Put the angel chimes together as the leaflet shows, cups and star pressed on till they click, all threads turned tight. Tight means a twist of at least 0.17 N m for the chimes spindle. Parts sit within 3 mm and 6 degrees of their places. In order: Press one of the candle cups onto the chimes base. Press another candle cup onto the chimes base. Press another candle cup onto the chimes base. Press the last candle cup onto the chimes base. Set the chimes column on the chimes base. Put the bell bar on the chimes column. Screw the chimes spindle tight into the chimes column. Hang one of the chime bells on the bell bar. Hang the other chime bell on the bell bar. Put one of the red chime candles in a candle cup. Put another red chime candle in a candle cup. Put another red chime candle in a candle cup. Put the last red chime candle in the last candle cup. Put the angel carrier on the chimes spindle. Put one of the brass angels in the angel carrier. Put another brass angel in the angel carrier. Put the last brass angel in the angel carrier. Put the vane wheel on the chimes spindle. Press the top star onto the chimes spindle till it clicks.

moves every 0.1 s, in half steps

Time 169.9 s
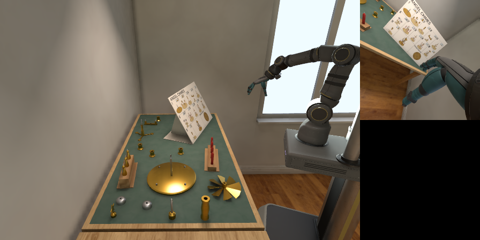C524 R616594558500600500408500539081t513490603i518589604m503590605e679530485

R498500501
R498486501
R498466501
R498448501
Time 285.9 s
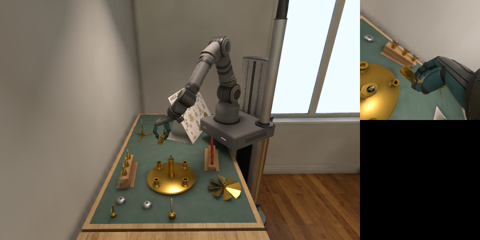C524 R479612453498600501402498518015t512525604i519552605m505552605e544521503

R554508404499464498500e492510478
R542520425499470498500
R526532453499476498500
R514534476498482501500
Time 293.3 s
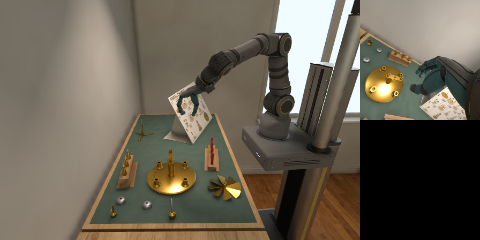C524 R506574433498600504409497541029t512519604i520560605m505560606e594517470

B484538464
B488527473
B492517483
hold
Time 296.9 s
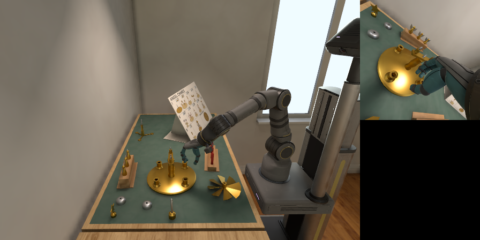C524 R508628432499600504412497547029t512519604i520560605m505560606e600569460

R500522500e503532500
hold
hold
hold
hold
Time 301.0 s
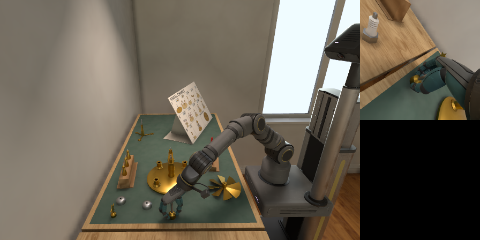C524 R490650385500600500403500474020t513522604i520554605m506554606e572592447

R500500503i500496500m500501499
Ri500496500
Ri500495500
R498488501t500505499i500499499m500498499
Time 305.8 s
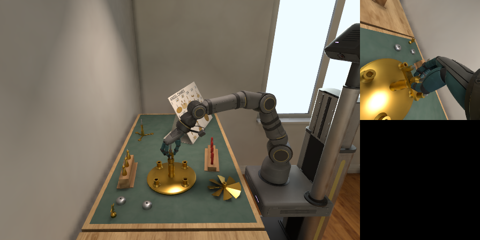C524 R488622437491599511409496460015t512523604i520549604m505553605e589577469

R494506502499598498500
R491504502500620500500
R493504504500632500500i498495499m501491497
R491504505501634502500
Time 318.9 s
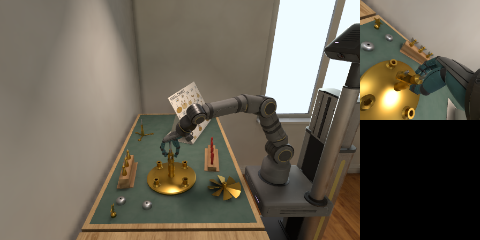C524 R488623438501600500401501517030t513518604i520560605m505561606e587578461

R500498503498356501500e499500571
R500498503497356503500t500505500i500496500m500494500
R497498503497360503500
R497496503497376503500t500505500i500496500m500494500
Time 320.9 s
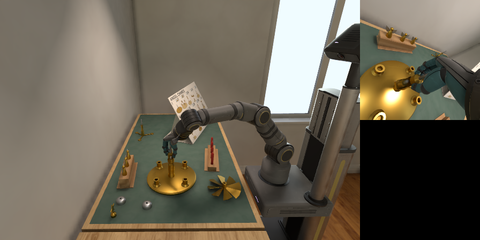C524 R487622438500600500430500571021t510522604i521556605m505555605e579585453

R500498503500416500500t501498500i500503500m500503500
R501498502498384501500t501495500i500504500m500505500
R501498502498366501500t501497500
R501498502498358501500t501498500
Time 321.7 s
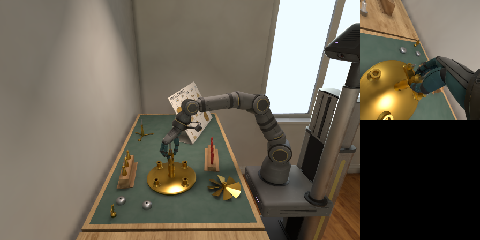C524 R488623438501600502419502441021t513522604i520555606m506556605e584580472

R497496503497402503500t500504500i500494500m500495500
R498498504t499499500i500494500m500495500
R498498504497490500500t499503499i499497499m500498499
R500500503499538498500t499511497i499496498m500497498
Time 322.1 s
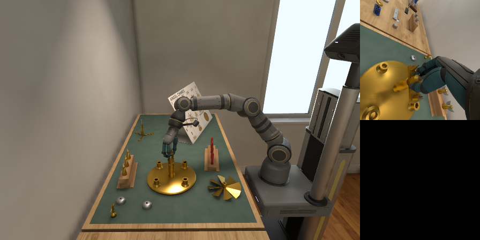C524 R488622438500600500440500420019t514522605i520553606m506554606e576585477

R500500503499584498500t500517495i499493497m499495497
R501500502500616500500t500517495i499492497m499493497
R500498503500634500500t501517495i498492497m499492497
R500498503498640501500t502516495m500492497
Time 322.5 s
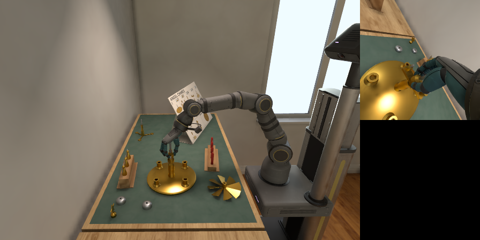C524 R488623438501600500405501470016t513524604i520552605m505554605e586578470

R498498504498644501500
R498498504501644502500i499491497
R498498504501642502500
R500498503503626503500t501508498i499495499m500496499
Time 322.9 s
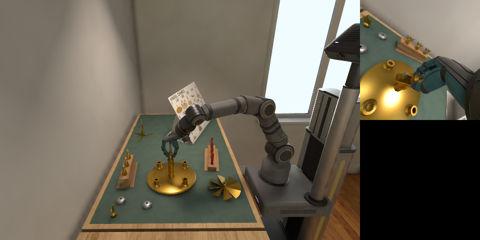C524 R487623438501600499412501547016t513524604i521552605m506554605e585579460

R500498503503600503500t499500500i499500500m499500500
R501498502501566502500t500499500i499501500m500501500
Rt500499500i499502500m500502500
R501498502500514500500t500499500i500503500m500502500
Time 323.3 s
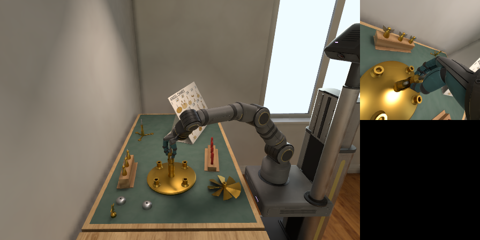C524 R487622438500600500435500576021t513522604i520555606m505556605e578585453

Rt500498500i500503500m500503500
hold
Rt500499500i500503500
R501500502500496500500t500499500m500501500
R501500502500482500500t500498500i500503500m500502500
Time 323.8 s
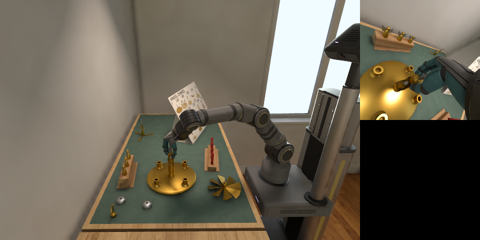C524 R487622438500600500436500577026t513520604i520558606m505559605e578586452

R500500503500462500500
R498500501499428498500t500498500
R500500503499398498500
R501500502500374500500
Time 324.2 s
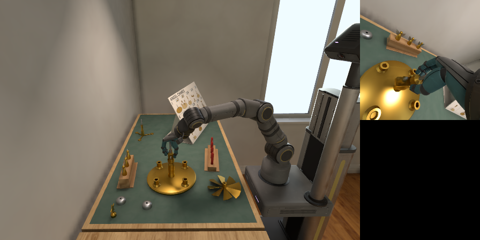C524 R487623438501600500415501552029t512518604i520560606m505560606e583581457

R501500502498362501500
R501498502498358501500
R500498503498356501500t500503500i500496500m500497500e484508572
R497498503498358504500t500505500i500494500m500494500
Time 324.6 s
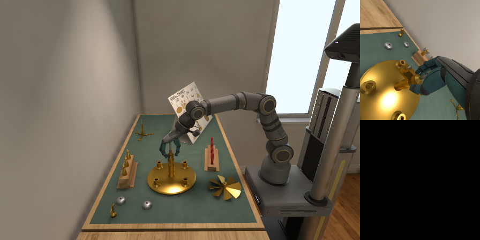C524 R488623438502600501403502477029t512519604i520560606m505560606e588577467

R497496503497364503500t500505500i500494500
R497496503497388503500t500505500i500494500m500494500
R500496503496420501500t500504500i500494500m500500499
R500498503497468500500t500499500
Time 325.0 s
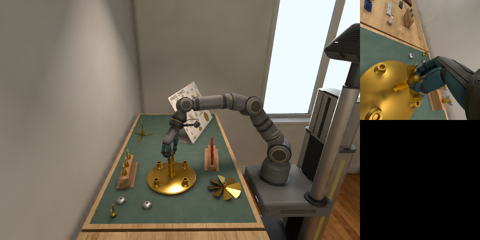C524 R488622438500600501438500421019t513522605i520553606m505555606e578584477

R500500503499514498500t499506498i499497498m500496498
R498500501500564500500t500512496i499494497m500493498
R498500501500602500500t500510497i499495498m500494499
R500500503500626500500t501511498
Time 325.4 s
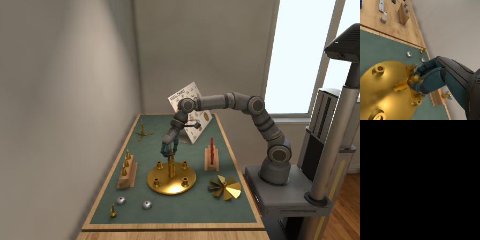C524 R488623438500600501422501437017t513523604i520552605m506554605e582581474

R500498503500638500500t501512497i499495498m499494498
R500498503498642501500i499494498
R500498503498644501500t501513496i498493498m500492497
R500498503500644503500t501515496i498492498
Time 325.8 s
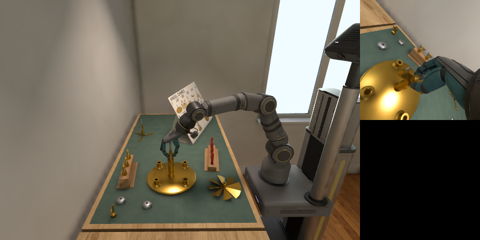C524 R488623438501600499400501510017t513524604i521553605m505554605e588577463

R500498503501638502500t501511497i499494498m500493498
R500498503501614502500t500504499i500498499m499498499
R501498502501580502500t500499500i500501500m499501500
R501498502501532502500t500499500i500502500m499502500
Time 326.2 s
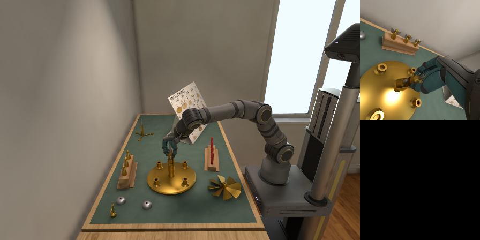C524 R487623438500600499429501570019t513523605i521553605m505555605e580584454

R501498502501486502500t500499500i500502500m500502500
R501500502500436500500t500498500i500502500m500502500
R501500502500398500500t500495500i500506500m500504500
R501500502500372500500t500496500
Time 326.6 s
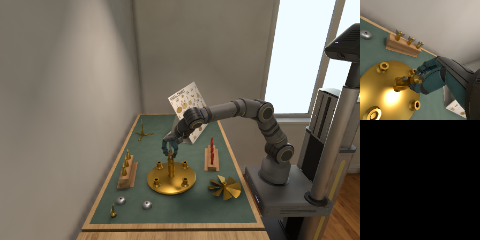C524 R487623438500600500415500552025t513520605i521557605m505558605e584580457

R501498502500360500500
R500498503500356500500i499502500
R498498501498356501500t500504500i499497500m501497500e483510571
R497498503497358503500t500506500i500495500m501495500
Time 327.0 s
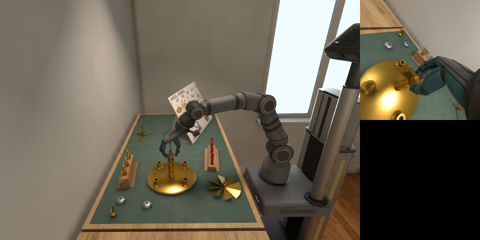C524 R488623438502600501403502477029t513518605i520560605m505559605e587577467

R497496503497364503500i500495500m500495500
R497496503497386503500t500505500i500495500m500495500
R498496501496418501500t500499500i500495500m500500499
R500498503496468501500i500495500m500501500
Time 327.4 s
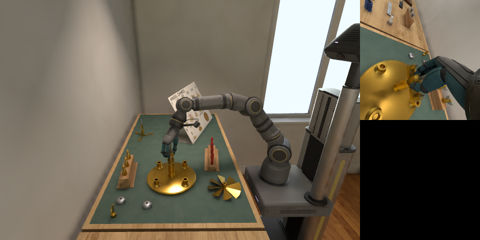C524 R487623438500600501438501421020t513522605i520554606m506555605e577585476

R501498502497514500500t499505499i500498499m500497499
R501500502500564500500t500512497i499497498m500494498
R500500500500602500500t500512497
R500500500500626500500t501512497i499495499
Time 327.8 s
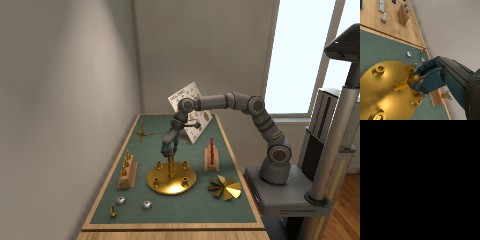C524 R488623438501600500423501437018t512524604i520553605m506554605e582581474

R500498503500638500500t502512497i499495499m499494498
R500498503498642501500t502513497
R498498501500644503500t503514496i499494498m499492498
R498498501501644502500t502515495i499492497m500491497
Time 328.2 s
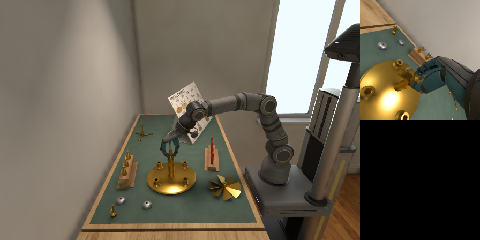C524 R488623438501600499400501510017t513525604i520553605m505555605e588577463

R498498501501638502500t502512496i499494498m500493497
R500498503501614502500t500504499i499498500m500498499
R500498503503584503500t499500500i500501500m500501500
R501498502501548502500t500499500i500502500m500502500
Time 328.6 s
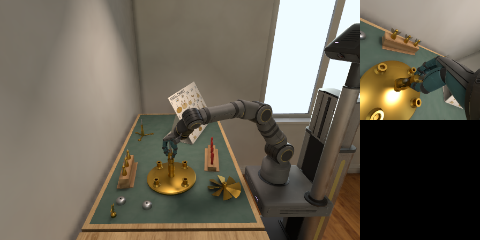C524 R487623438500600499429501570019t512523605i520554605m505555605e580584454

Rt500499500i500502500m500502500
Rt500498500i500503500m500503500
Rt500498500i500503500
hold
Ri500502500
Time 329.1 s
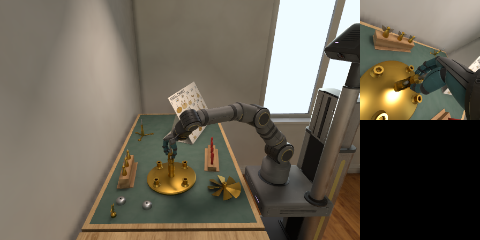C524 R488622438500600500436500577025t512521605i520558605m505559605e578586452

R500500503500492500500t501497500i500503500m500502500
R500500503500476500500
R500500503500446500500
R500500500500412500500t500499500
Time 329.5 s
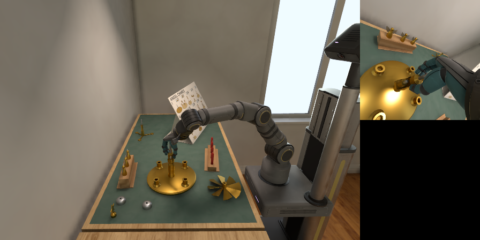C524 R487623438500600500428500569030t513518605i520561605m506560605e580583454

R501500502500384500500
R501500502500366500500
R501498502500358500500
R500498503498356501500e500500570
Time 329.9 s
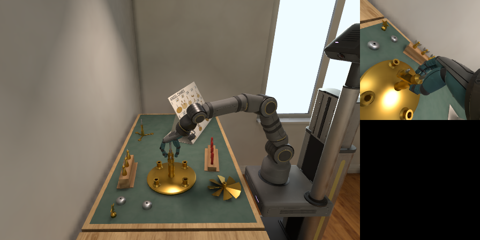C524 R488623438502600501400502507030t513518605i520561605m505561605e588577463

R497498503497356503500t500505500i499495500m500495500
R497498503497358503500
R497496503497374503500t500505500i500495500m500495500
R498496501497402503500t500505500i500495500m500495500
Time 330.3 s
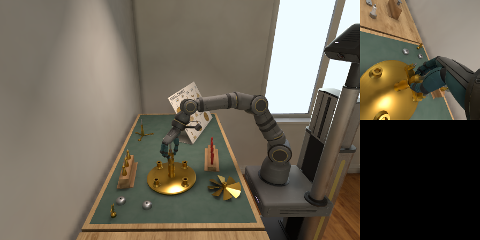C524 R488623438500600501425501434021t513522605i520556605m505556605e581582474

R500498503t500499500i500495500m500495500
R500498503497490500500t499499500i500495500m500499500
R500500503499540498500t499505499i500498499m500498499
R501500502499584498500t500513497i499496498m500496498
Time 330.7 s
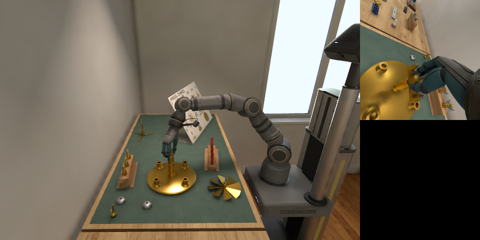C524 R487623438500600500437500422019t513522605i520553606m506554606e578584476

R501500502500616500500t501518495i499494498m499492497
R501500502500634500500t502518494i499493497m499491496
R500498503500640500500
R498498501498644501500t502516495i498492498
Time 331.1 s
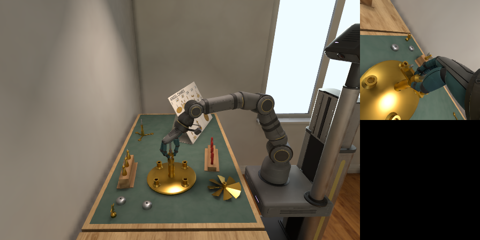C524 R488623438501600500402501480016t513525604i521553605m505554605e588578467

R498498501500644503500
R498498501501642502500
R500498503501626502500t501508498i499496499m500495499
R500498503501600502500t500501500i501500500m500500501
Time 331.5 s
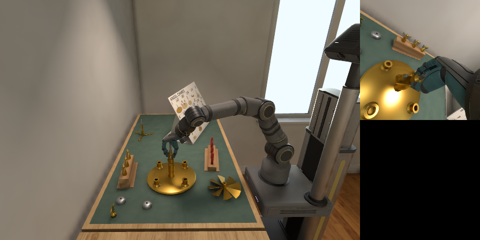C524 R487623438501600499417501555017t513524604i520553606m505554605e583581457

Rt500499500i501501500m500501500
R501498502501510502500i500502499m500502499
R501498502500460500500t500499499i500503499m500502499
R501498502500414500500t500498500i500503500m500503500
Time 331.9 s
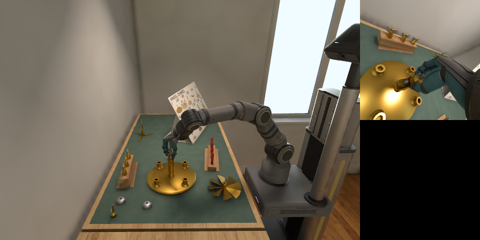C524 R487623438500600500428500569021t513522604i521555605m505556605e580584454

R501500502500384500500t500495500i500505500m500504500
R501500502500366500500
R501500502498358501500t500498500
R498498501498354501500e500498570
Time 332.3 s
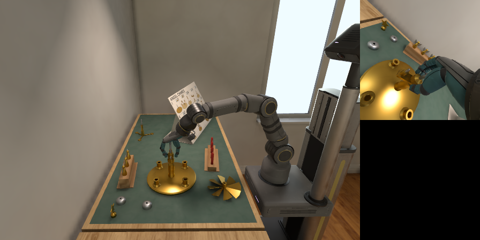C524 R488623438502600500400502507029t513518604i521560605m505560605e588578463

R497498503497356503500t500506500i499496500m500495500
R497496503497358503500i499496500
R497496503497374503500t500505500m500495500
R498496501497400503500t500504500i500497501m500495500
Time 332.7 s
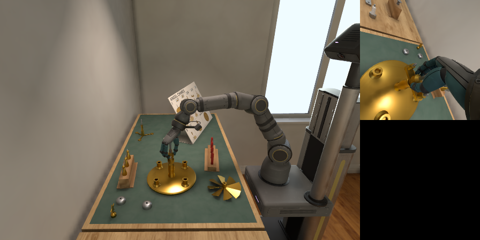C524 R488623438501600501424501434021t513523605i520556605m505556605e581582474

Rt500499500i500497501m501500500
R500498503498490501500i500496500m500501500
R498498501497540500500i500493500
R500500500499584498500t499505499i500497499m500497499
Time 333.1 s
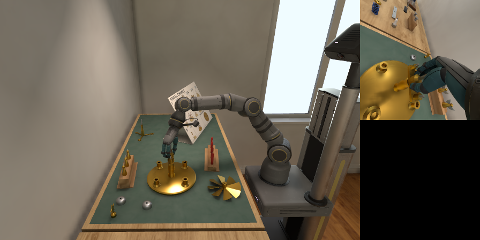C524 R487623438500600500437500422021t514521605i520553606m505556606e578584476

R501500502500616500500t500509498i499496498m500495498
R500500503500634500500t500510498
R500498503500640503500t501510498i499496499m500495499
R500498503498644501500t502510497i499494498m500494498
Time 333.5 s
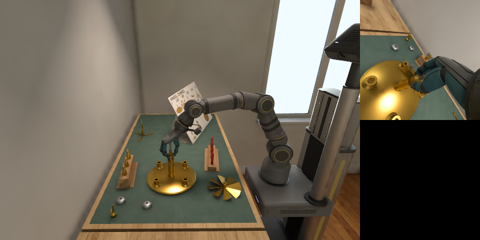C524 R488623438501600500402501480017t513524604i520553605m505555605e588577467

R500498503501644502500t502511497i499493498m500493498
R498498504501642502500t502513497i499492498m499491497
R500498503503626503500t500506499i499496499m500496499
R500498503503600503500t499500500i499500500m500501500
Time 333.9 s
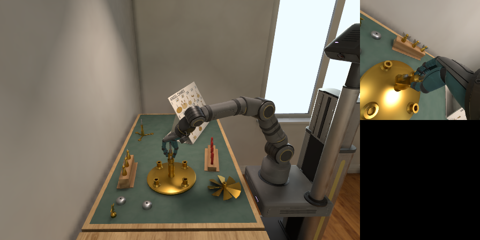C524 R487623438501600499417501555017t513524605i520553605m505554605e583581456

R501498502501566502500t499500500i500502500m500502500
Rt500499500i500502500m500502500
Rt500498500i500502500m500502500
Ri500503500m500503500
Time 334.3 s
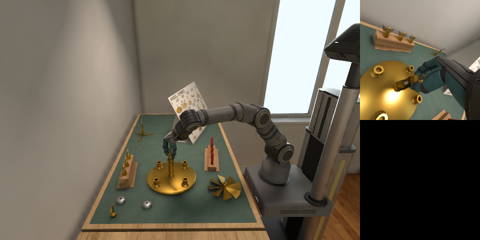C524 R487623438500600500436500577022t513522605i520556606m505557606e578586452

Rt500498500m500502500
R500500500500500500500
R500500500500498500500i500502500
R498500501500484500500t500498500i500503500m500502500
R500500503500464500500
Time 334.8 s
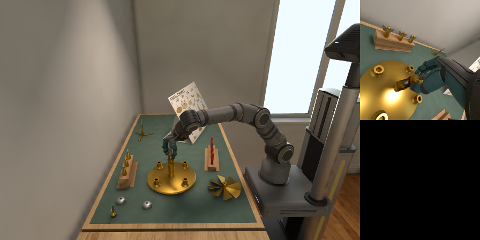C524 R487623438500600500434500576027t512520605i520559606m505560606e578585452

R500500503500428500500
R501500502500396500500
R501498502500372500500
R501498502498362501500t500499500
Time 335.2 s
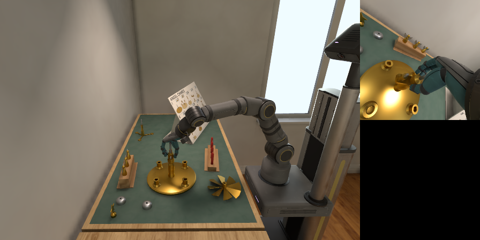C524 R487623438501600500407501535029t512519605i520561606m506561606e586579459

R500498503498358501500e515490568
R500498503498356501500t500505500i500496500m500496500
R498498504498358501500t500506500i500494500m500494500
R497496503497364503500t500506500i500494500m500494500
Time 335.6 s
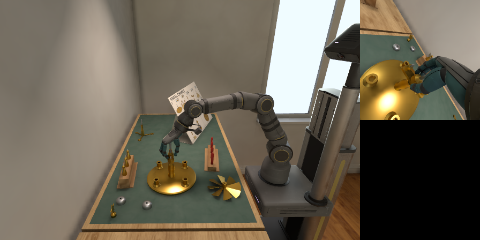C524 R488623438501600502409502458023t512522605i520557606m506558606e586579470

R497496503496388501500t500505500i500494500m500494500
R498498501496420501500t500502499i500498499m500498499
R500498503497468500500t500508498i499497499m500497498
R500498503497514500500t500515495i499495498m500495497
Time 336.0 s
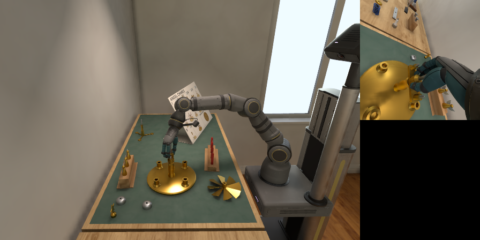C524 R488623438500600500442500418019t514523605i520554605m505555605e577585476

R498498501500564500500t500518494i499493498m500493497
R498500501500600500500t499515496i499494499m499494498
R500500500500626500500t500515495i499494498m499493497
R498498501500638500500t500516495
